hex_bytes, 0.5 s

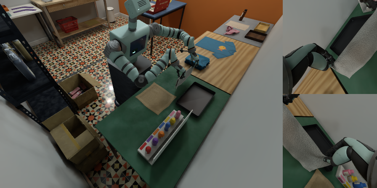R 311 681 746, 7 100 -7, 82 -10 -56, 1, tips 12 31 104, 17 44 106, 4 46 104. L 450 680 888, 7 100 -6, -58 9 81, 0, tips 10 -39 102, 18 -46 105, 2 -48 104. Base. Camera 848, 1 77 64, 100 -1 0

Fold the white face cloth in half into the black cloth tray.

58ED7088559879F7DCFFF80080080080080080080080080088021A871A7079C7E5FFF800800800800800800800800800800800800
